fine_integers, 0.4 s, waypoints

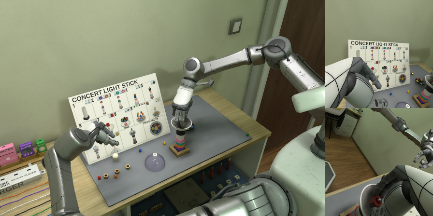R 605 -3 180, -2 6 -100, -44 89 6, 27, tips 15 28 134, 26 70 135, 7 73 135, -11 46 60. L 608 322 246, -11 -69 -71, -99 16 0, 13, tips 15 -30 134, 16 -71 135, 7 -47 80, -11 -43 71. Base. Camera -137 686 986, 64 -50 -59, -60 -80 3
60459,-316,18042,7133,-30525,-1024,2687,1490,2829,13409,2573,6970,13531,747,7304,13544,-1076,4639,6016,60790,32168,24624,15999,-18813,6575,1313,1519,-2986,13380,1626,-7146,13525,677,-4691,7991,-1067,-4332,7148,0,0,0

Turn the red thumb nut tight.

60615,-85,17953,19939,-23734,-792,2740,1517,2890,13406,2574,7229,13530,745,7350,13543,-1071,4344,6887,60887,32272,24526,15983,-18795,6574,1260,1513,-2950,13380,1631,-7078,13514,662,-4712,7994,-1059,-4332,7107,-1,-5,-6
